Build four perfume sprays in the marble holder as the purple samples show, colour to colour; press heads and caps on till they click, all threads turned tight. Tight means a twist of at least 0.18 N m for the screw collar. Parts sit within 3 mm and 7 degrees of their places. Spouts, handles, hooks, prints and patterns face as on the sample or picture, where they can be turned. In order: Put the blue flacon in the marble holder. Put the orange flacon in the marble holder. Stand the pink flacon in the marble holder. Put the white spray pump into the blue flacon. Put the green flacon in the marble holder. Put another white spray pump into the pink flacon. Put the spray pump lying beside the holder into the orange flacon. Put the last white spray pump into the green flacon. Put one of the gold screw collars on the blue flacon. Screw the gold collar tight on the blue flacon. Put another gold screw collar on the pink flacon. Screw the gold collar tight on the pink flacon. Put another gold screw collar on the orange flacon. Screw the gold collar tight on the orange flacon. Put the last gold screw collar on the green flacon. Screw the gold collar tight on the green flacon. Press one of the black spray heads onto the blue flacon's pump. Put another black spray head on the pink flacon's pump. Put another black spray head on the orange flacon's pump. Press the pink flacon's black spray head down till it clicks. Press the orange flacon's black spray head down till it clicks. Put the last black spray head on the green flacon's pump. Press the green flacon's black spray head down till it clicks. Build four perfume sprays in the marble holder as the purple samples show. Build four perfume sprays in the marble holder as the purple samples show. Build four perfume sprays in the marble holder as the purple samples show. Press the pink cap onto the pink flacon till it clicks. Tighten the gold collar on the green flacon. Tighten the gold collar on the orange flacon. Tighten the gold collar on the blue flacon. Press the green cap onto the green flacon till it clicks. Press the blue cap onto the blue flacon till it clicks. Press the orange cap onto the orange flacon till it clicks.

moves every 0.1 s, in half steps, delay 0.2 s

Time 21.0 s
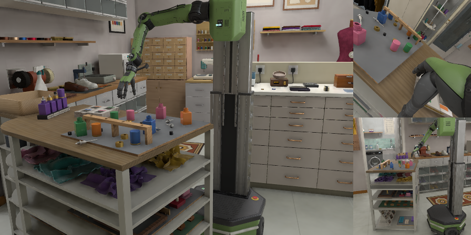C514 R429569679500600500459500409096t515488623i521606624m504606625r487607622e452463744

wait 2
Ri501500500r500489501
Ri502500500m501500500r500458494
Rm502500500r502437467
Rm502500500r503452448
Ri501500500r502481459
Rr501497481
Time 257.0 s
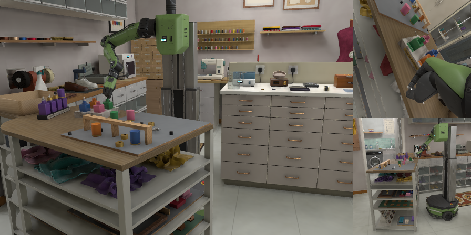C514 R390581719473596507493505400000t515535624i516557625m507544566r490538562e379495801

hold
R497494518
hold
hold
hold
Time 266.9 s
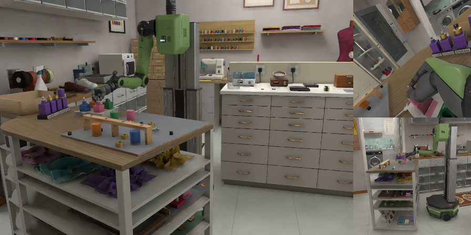C514 R392569652520541411402504480000t515535624i516557625m507544566r490538562e435556767

Rt500498500i499503500
Rt501497500i500504500
Rt500494500i499507500m500500502r500500501
Rt500496500m500499503r500501502
Rm500498504r500501503
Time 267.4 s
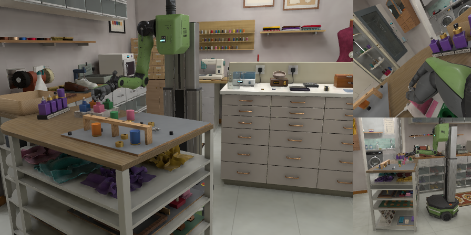C514 R392569652520541411402504480006t515531624i516561626m507544567r490538562e435556767

Rm500499504r500501502
hold
Rr500501501
Rm500501502
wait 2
R500482500t501495500i500504500
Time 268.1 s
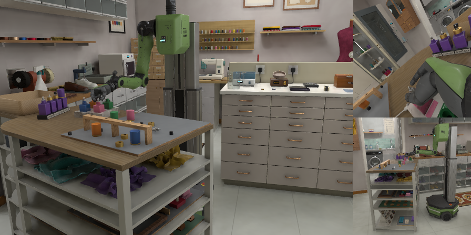C514 R392569652520541411402504480011t515528624i515566626m507543573r490540566e435556767

R500464500
R498446499499500502500t500496500
R500438500
R500438500500502500500
R502446501
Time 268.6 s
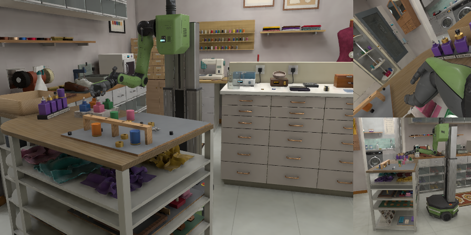C514 R391561652519540411402503480018t515523624i515570626m507543574r490540566e434556767

R503468500
hold
hold
R500500500
B501500502
B505500511
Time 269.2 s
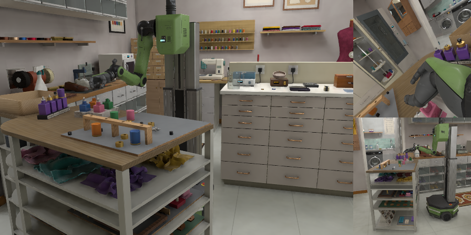C514 R392552652518541411402503481019t515523624i515570626m507543574r490540566e432556765

B514500529
R500502497 B522501549
R497504493 B527502560
B525501555
B518501538
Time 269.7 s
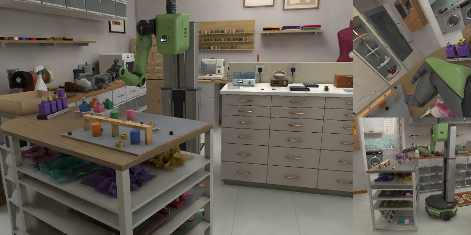C514 R401552636526541413404503473019t515523624i515570626m507543574r490540566e430556757

R497494522 B508500519
B501500512
B498500522
R507500505499500502500 B499500542
B500500559
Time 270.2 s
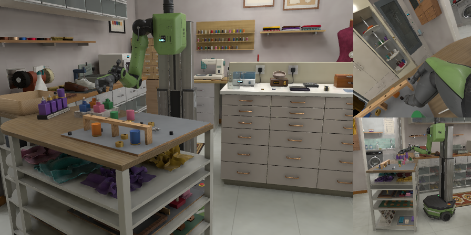C514 R411552621536541416407503462019t515523624i515570626m507543574r490540566e428556744

B501500566
R503502500 B501500566
B500500558
B500500545
B500500525
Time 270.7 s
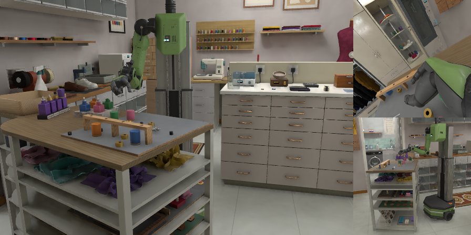C514 R439552608552541425417503444019t515523624i515570626m507543574r490540566e431556732

R497502505
R497504505
hold
hold
hold
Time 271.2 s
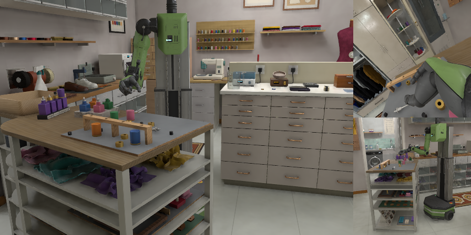C514 R448552605557541429421503439019t515523624i515570626m507543574r490540566e433556727

hold
R500502503
hold
hold
hold
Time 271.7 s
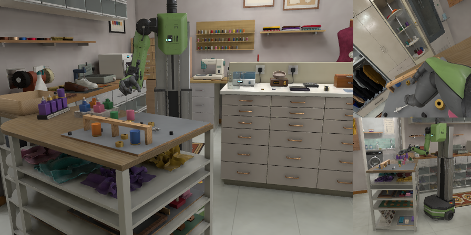C514 R448552605557541428421503439019t515523624i515570626m507543574r490540566e433556728

R496502502503500507500
R487504498507500515500
R476506496511498522500
R467510494516498526500
R459512496520498531500
R455514498522498532500
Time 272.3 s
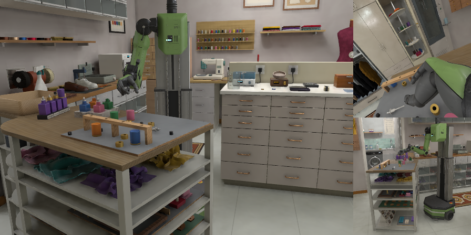C514 R445553604552551432421498438019t515523624i515570626m507543574r490540566e430555725

R450516502524500532500
R447518507525500530500
R446522511525500530500
R445526515527500528500
R444530522529500525500
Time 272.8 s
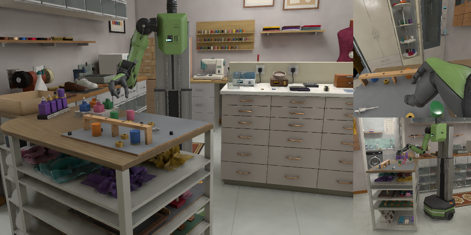C514 R432558604536576445424490436019t515523624i515570626m507543574r490540566e423552719

R443532526530500523500
R444536532533500523500
R443538536534500521500
R445542540533500518500
R446548543533500516500
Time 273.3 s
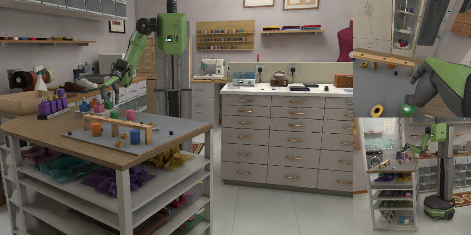C514 R418567611517593468426491433019t515523624i515570626m507543574r490540566e416549716

R451556542530498513500
R458560539526498508500
R468558532520498507500
R477552526515498503500
R485544519509498501500
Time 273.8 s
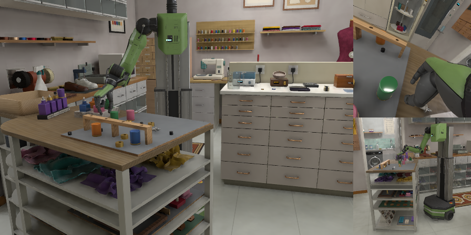C514 R407581621506600494428500431019t515523624i515570626m507543574r490540566e413548717

R487532515504498501500
R490516510
hold
R495498504500500500500
R495498504
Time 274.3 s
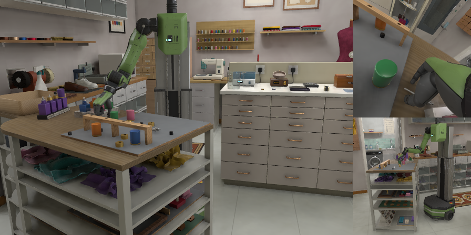C514 R405590624505600500429503430019t515523624i515570626m507543574r490540566e413548718

hold
hold
R494498505
R490498508
hold
R491498506500500500500
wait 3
R486500512499498502500
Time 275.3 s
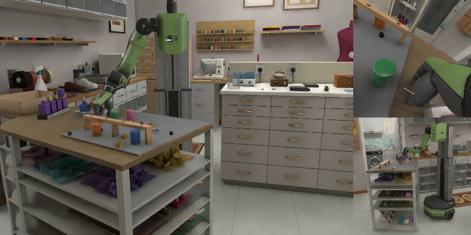C514 R405589624505600500429503430019t515523624i515570626m507543574r490540566e413548719

R481500521499498504500
R474500526499498504500
R476500524499500504500
R476500524499502504500
R478500524
R480502522500502503500
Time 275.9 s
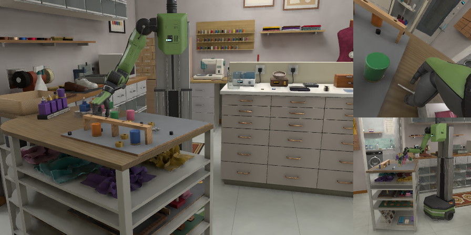C514 R401590628501600499429501429019t515523624i515570626m507543574r490540566e410547723

R482502519
R486502512499500502500
hold
hold
hold
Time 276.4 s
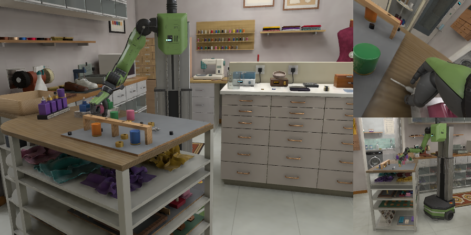C514 R397591632499600499428499430019t515523624i515570626m507543574r490540566e406546727

Rt500505500i500494500
hold
Rt500505500i500494499
Rt500504500i500493500
Rt500504500
Rt500504500i501495500
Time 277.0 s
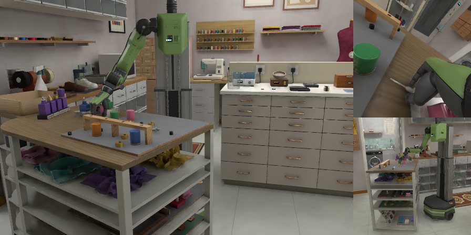C514 R397591632499600499429499430011t515528624i515564626m507543574r490540566e406546727

Rt500504500i501493500
Rt500504500i501494500
Rt500504500i501493499
Rt500503499i501494498
Rt500508497i501491496m500500498r500500498
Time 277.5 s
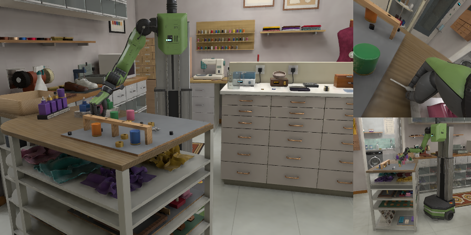C514 R397590632499600499429498430003t515533625i516557627m507543574r490540566e406546727

Rt501512496i502488495m500500497r500500497
Rm500500497r500500497
Rm500500497r500500497
Rm500500497r500500497
Rm500500497r500500497
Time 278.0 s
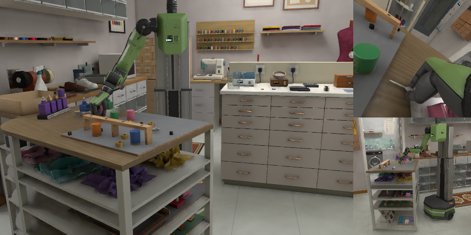C514 R397591632499600499429499430001t515533624i516554626m507543571r490540563e406546727

hold
Rm500500498r500498500
Rr500499501
Rr500499501
Rr500499501
hold
Rr500499501
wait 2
